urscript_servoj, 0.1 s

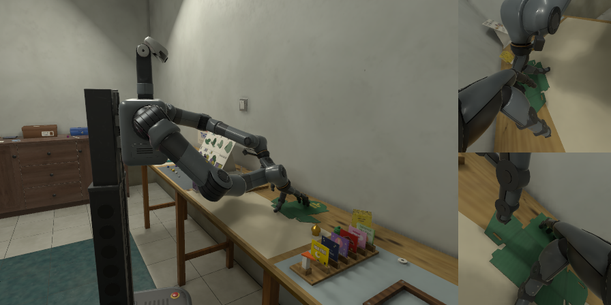R joints 38 30 -50 79 28 -51 34, 670 -96 -3, 2 0 -100, 95 32 2, 96, tips 17 -37 106, 32 130 106, 6 133 106, -20 131 104. L joints 65 46 -74 90 89 -44 -19, 607 27 79, 0 1 -100, -33 94 1, 60, tips 17 5 124, 28 -98 125, 6 -44 75, -13 -40 67. Torso joints 668. Base. Camera 110 -1161 518, 24 95 -21, 97 -24 2
servoj([0.6631, 0.5216, -0.8751, 1.3769, 0.4918, -0.8901, 0.5848]) # right
rq_move(0) # right
set_thumb([0.017, -0.037, 0.106]) # right
set_index([0.032, 0.130, 0.106]) # right
set_middle([0.006, 0.133, 0.106]) # right
set_ring([-0.020, 0.131, 0.104]) # right
servoj([1.1403, 0.8040, -1.2906, 1.5793, 1.5566, -0.7601, -0.3327]) # left
rq_move(96) # left
set_thumb([0.017, 0.005, 0.124]) # left
set_index([0.028, -0.098, 0.125]) # left
set_middle([0.006, -0.044, 0.075]) # left
set_ring([-0.013, -0.040, 0.067]) # left
set_torso([0.668])
set_base([0.000, 0.000, 0.0000])

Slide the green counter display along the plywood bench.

servoj([0.6645, 0.5266, -0.8737, 1.3852, 0.5045, -0.9051, 0.5810]) # right
set_thumb([0.018, -0.037, 0.106]) # right
set_index([0.031, 0.129, 0.107]) # right
set_middle([0.006, 0.125, 0.110]) # right
set_ring([-0.021, 0.131, 0.104]) # right
servoj([1.1407, 0.8029, -1.2902, 1.5772, 1.5581, -0.7610, -0.3341]) # left
set_thumb([0.017, 0.006, 0.124]) # left
set_base([0.000, 0.000, -0.0002])
